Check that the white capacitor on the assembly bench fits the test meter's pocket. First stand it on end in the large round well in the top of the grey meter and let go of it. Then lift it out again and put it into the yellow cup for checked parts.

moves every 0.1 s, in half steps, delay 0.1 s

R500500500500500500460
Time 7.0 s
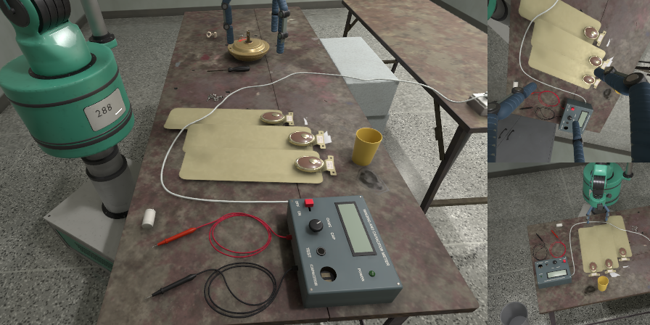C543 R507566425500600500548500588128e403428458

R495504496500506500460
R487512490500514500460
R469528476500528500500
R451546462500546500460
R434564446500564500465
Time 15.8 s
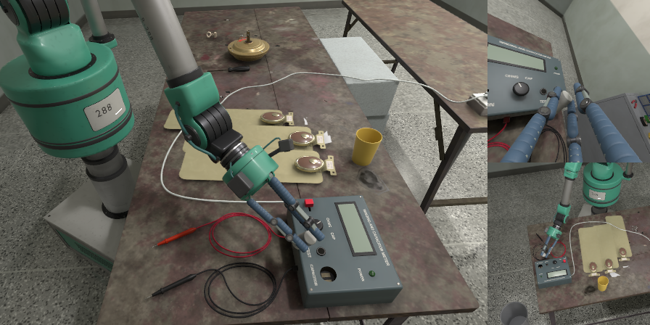C543 R528623329569545443534411470032e431477410

R534514471466500457500
R528512475470500463500
R520508483479502474500
R513504490486502481500
R506500496493500491500
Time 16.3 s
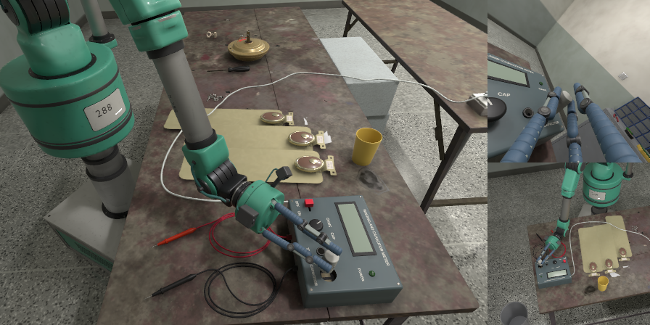C543 R537627322577505436503400495032e441506401

hold
hold
hold
hold
hold
hold
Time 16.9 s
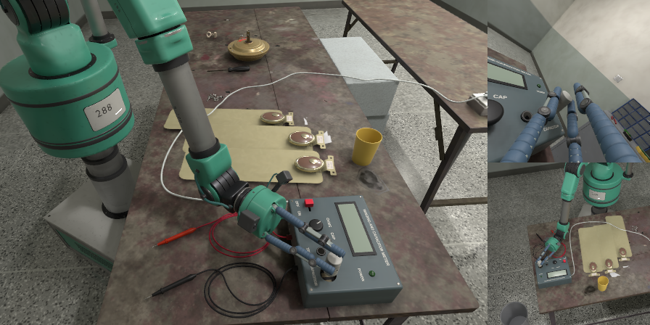C543 R537627321577500436499400498032e442509400

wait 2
R498502499
R498508499
R498514499
R500520500
R499524502
R499524502
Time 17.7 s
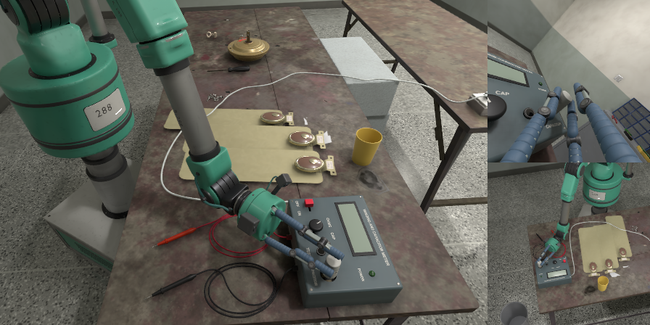C543 R537630321577500436499400498032e443512400

R500518500
R500512500
R500508500
hold
hold
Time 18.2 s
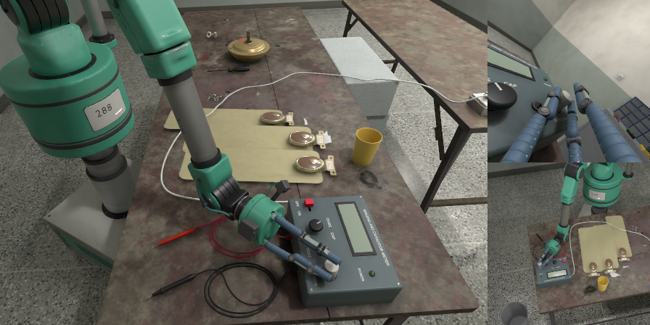C543 R537634321577500436499400498032e444516399

hold
hold
R498500499500500500511
hold
hold
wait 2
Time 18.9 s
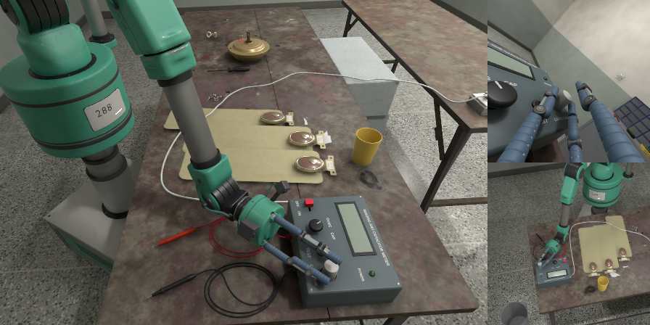C543 R537634321577500436499400498043e444516399

R500494500502500501500
R500488500505500504500
R502480501510500513500
R503476499518500523500
R501472498527500533500
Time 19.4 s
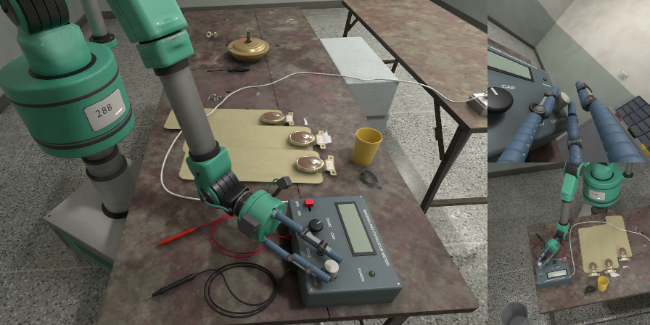C543 R537632321577507436504400494043e443511400

R498474499534500543500
R499482502538500549500
R499486502539500551500
R499490502541498552500
R500494500542498550500
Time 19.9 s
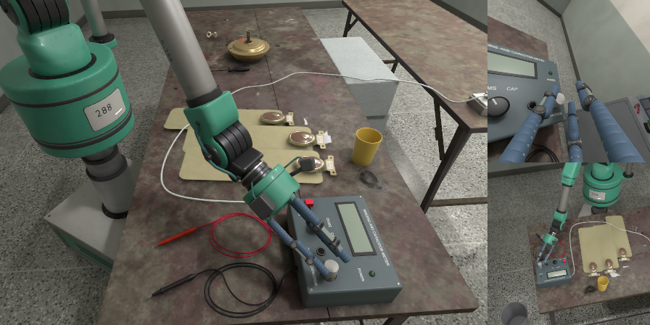C543 R537627321565553445540415466043e436483406

R501496498542500550500
R501500498542500550500
R503500499542500550500
R503500497541500548500
R503502497539500545500
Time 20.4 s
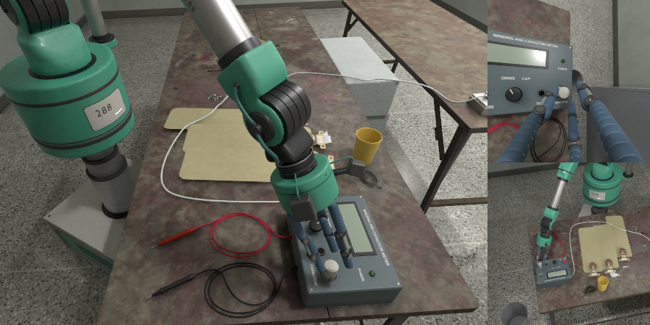C543 R537627321533590472569456442043e437476405

R503500497535500541500
R503500499527500533500
R503502499518500523500
R501502498512500514500
hold
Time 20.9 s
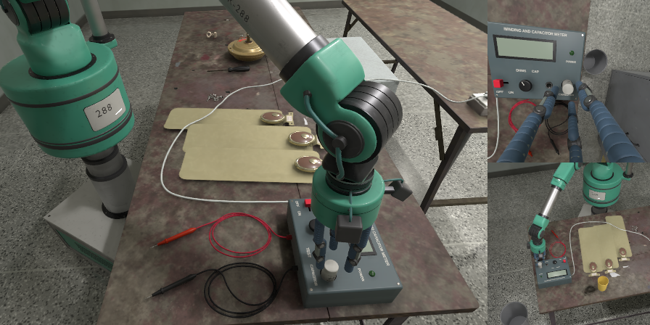C543 R537626321505600495576493436043e447491397

R500500500
hold
hold
R500504500
R500508500
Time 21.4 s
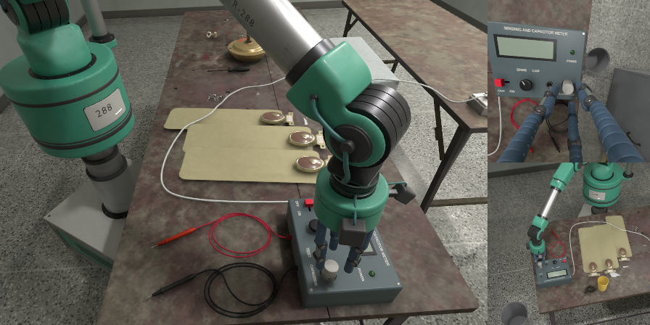C543 R537627320504600497576495436043e448493396

R500518500
R500526500
R500530500
R500528500
R500520500
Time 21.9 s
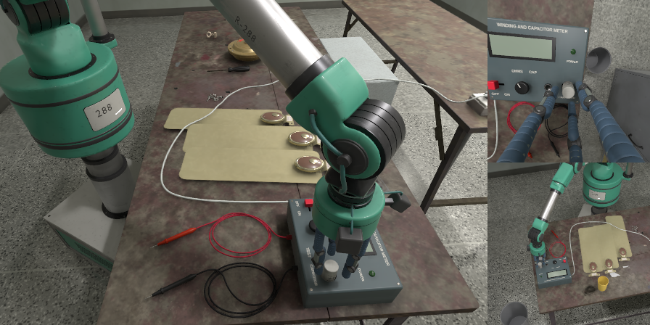C543 R538632320504600497576495436043e449496395

R500512500
hold
hold
R499500502
hold
hold
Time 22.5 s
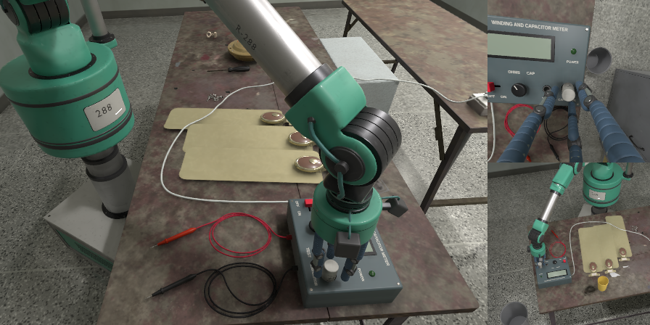C543 R538635321504600496576494436043e449497394

hold
R502498501
hold
R500498500
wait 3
R500500500500498500472
R500502500
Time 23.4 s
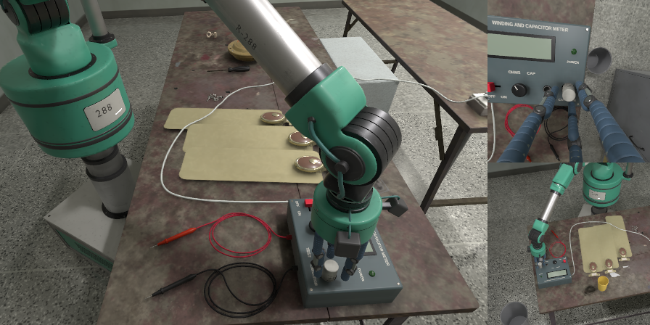C543 R538635321504600496576494436043e449497394

R500502500500500500500
hold
hold
hold
hold
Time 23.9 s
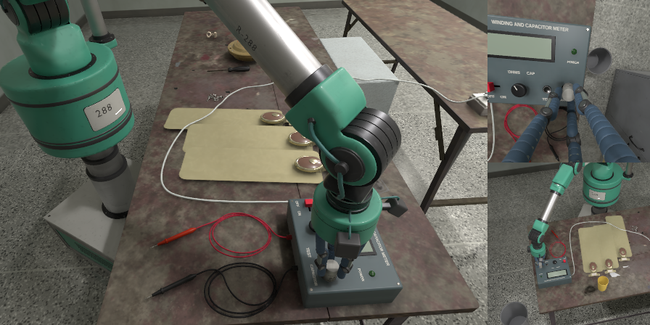C543 R538635321504600496577494436027e449498394

hold
R500494500
R500488500
R500474500
R499460502
R502440505
